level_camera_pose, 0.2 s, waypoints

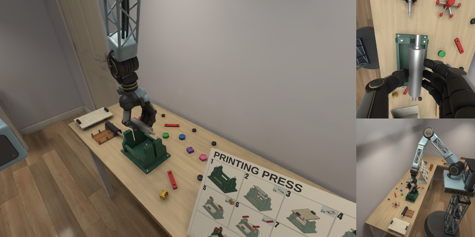R -181 457 639, 6 100 6, 69 -9 72, 30, tips 0 -27 176, 30 26 178, 0 26 178, -30 26 178. Base. Camera 640, -2 56 83, 100 3 0
R455614410506600506569491572030t500500500i500500500m500500500r500500500 B500500500

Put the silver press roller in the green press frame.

R454617410507600506569491572016t500518494i500489497m500491497r500490497
